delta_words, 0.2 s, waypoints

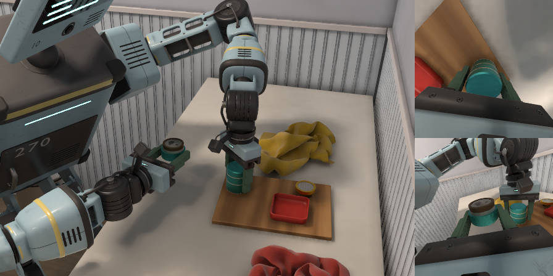R -74 584 932, 53 0 85, 85 -1 -53, 55. L 81 685 963, -1 100 -1, -50 0 86, 64. Base. Camera 719, 0 50 86, 100 -1 0

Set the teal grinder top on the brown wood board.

R right 0 close 10 L down 1 tipaway 0 open 4 B500500500
